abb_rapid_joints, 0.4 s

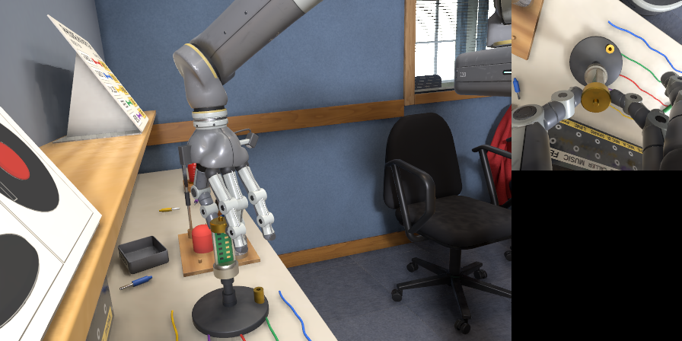R joints -46 79 -67 94 58 79 166, 642 23 191, 0 0 -100, -61 79 0, 34, tips 0 -31 175, 30 95 176, 0 26 177, -30 95 176. Torso joints 936. Base. Camera 587 651 430, -2 -97 -23, -100 4 -8
MoveAbsJ [-45.5,79.3,-66.8,94.0,57.7,78.8,165.9], vmax, fine, tool0;
g_MoveTo 33.6;
Set_thumb [0.0,-30.6,175.0];
Set_index [30.3,94.8,176.1];
Set_middle [0.0,26.3,177.1];
Set_ring [-30.3,95.0,176.1];
Set_torso [935.9];
Set_base [0.0,0.0,0.0];

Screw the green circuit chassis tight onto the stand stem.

MoveAbsJ [-44.7,77.5,-64.9,94.0,56.6,76.5,155.6], vmax, fine, tool0;
g_MoveTo 40.0;
Set_thumb [0.0,-34.2,175.4];
Set_middle [0.0,30.1,177.6];
Set_ring [-30.3,95.4,176.0];
